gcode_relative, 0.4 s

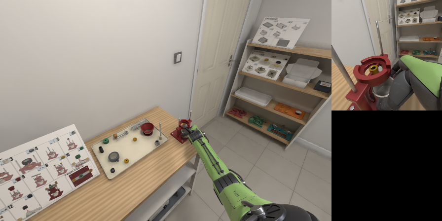R 642 -461 902, 62 19 -76, 31 -95 2, 35, tips 15 10 124, 15 76 125, 6 45 63, -10 43 56. Base. Camera 125 -39 1582, 71 -37 -60, -46 -89 0

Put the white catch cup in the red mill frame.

G91 G1 X3.8 Y0.6 Z-0.9 A-0.3 B0.4 C0.4 S20.3
